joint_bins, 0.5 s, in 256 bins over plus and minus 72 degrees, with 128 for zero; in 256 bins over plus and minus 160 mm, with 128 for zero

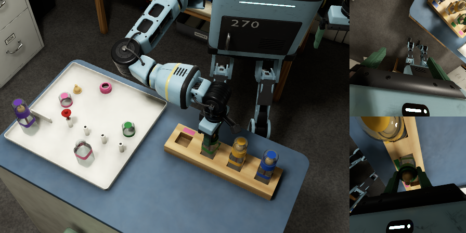R joints 88 33 -81 106 74 -93 7, 446 -127 911, 0 0 -100, 90 -44 0, 46. L joints 132 53 -71 134 127 -105 89, 273 207 1197, 0 0 -100, 0 -100 0, 110. Torso joints 470. Base. Camera 1186 -163 2019, -59 -7 -81, -12 99 0

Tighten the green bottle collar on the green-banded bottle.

121 127 137 128 123 121 231 83 128 128 128 128 128 128 128 255 128 128 128 128
